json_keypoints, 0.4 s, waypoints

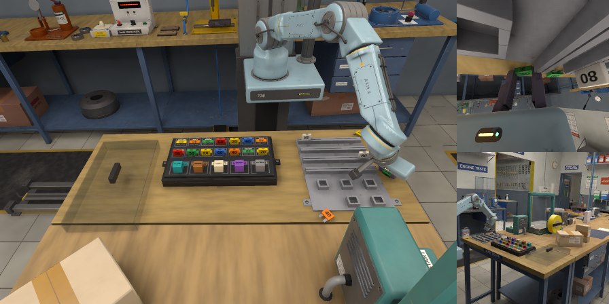R 627 279 876, -26 40 -88, -83 -55 -1, 27. Base. Camera 1219 -158 1485, -75 -3 -66, 0 100 -5
{"arm": {"points": [658.1, 230.7, 981.9, 646.6, 291.5, 876.5, 607.8, 265.7, 876.1]}, "base": [0.0, 0.0, 0.000]}

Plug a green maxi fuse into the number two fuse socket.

{"arm": {"points": [657.5, 230.1, 1000.4, 641.8, 288.2, 895.0, 611.5, 268.0, 894.6]}, "base": [-0.1, 0.0, 0.000]}
